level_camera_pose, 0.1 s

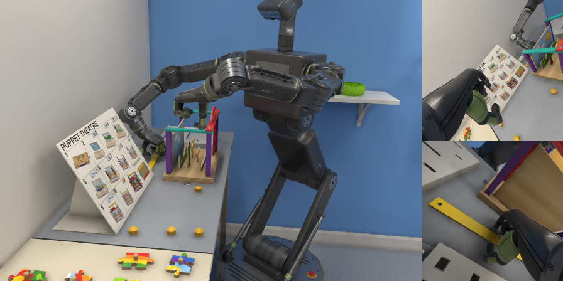R -225 607 1530, 0 100 1, 100 0 -6, 23, tips 17 21 106, 17 73 108, 6 44 74, -10 40 66, -21 39 60. L -59 310 1044, -22 96 16, 78 27 -57, 26, tips 16 -18 107, 16 -76 108, 6 -43 74, -10 -40 66, -21 -39 59. Base. Camera 1413, 1 32 95, 100 -2 0
R444652632500600501600500494023t500500500i500500500m500500500r500500500l500500500 L485578511478596516578527443026t500500500i500500500m500500500r500500500l500500500 B500500500

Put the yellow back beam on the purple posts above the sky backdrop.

R444654633500600501600500494023t500499500i499500500 L485578511478596516578527443027m500499499r500500499
